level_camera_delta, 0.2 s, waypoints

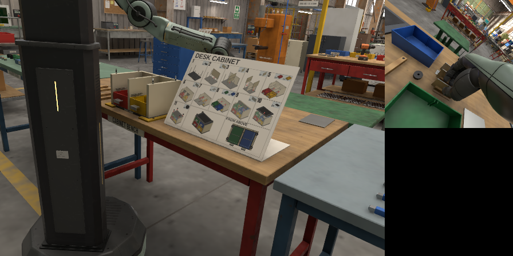R 199 318 1306, 3 100 4, 68 -5 73, 14, tips 20 39 149, 31 73 150, 8 72 149, -13 48 80. Base. Camera 1233, 2 34 94, 100 -6 0

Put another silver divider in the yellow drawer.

R499510499500500500501t500500500m500502501r500500500 B500500500
